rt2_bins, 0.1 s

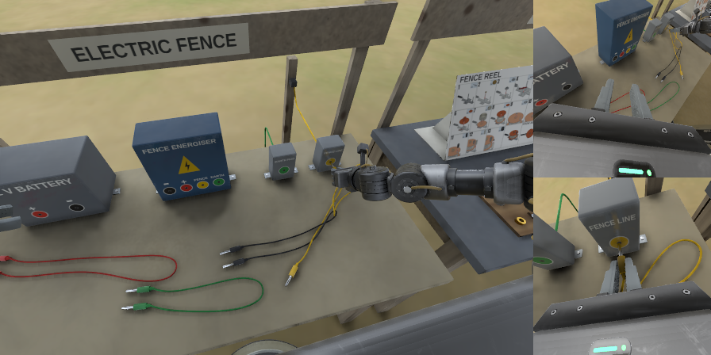R 597 -383 59, 78 -1 -63, -1 -100 0, 12. L 459 373 297, 50 -65 -58, -79 -61 0, 30. Base. Camera 125 -19 679, 62 -16 -77, -25 -97 0

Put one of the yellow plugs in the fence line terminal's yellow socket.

0 130 128 128 128 128 128 254 128 128 128 128 128 128 186 128 128 128
